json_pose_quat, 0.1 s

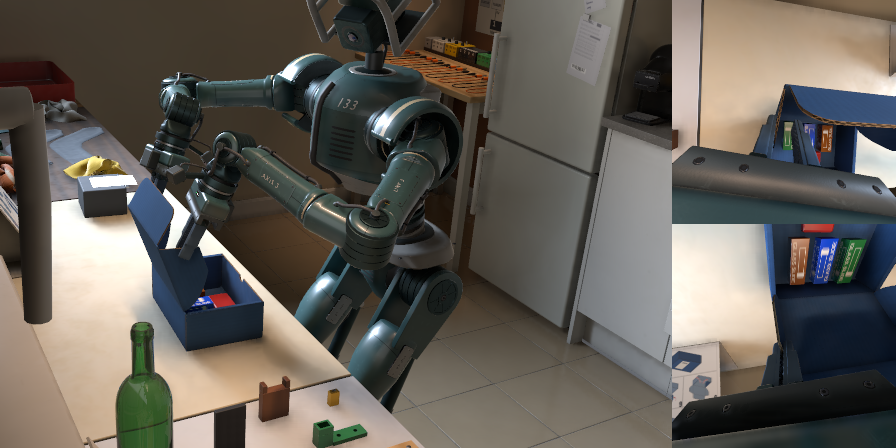R 488 -82 968, 39 13 -91, -17 98 7, 2. L 491 138 970, 40 -13 -91, -18 -98 6, 22. Base. Camera 954 1457 1602, -47 -80 -38, -87 48 6
{"right": {"position": [0.488, -0.082, 0.968], "rotation": [0.204, -0.078, 0.974, 0.053], "gripper": 0.002}, "left": {"position": [0.491, 0.138, 0.970], "rotation": [0.048, 0.973, -0.080, 0.210], "gripper": 0.022}, "base": [0.000, 0.000, 0.000]}

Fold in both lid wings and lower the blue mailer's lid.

{"right": {"position": [0.488, -0.080, 0.969], "rotation": [0.203, -0.076, 0.975, 0.055], "gripper": 0.000}, "left": {"position": [0.489, 0.123, 0.971], "rotation": [0.057, 0.973, -0.083, 0.206], "gripper": 0.039}}
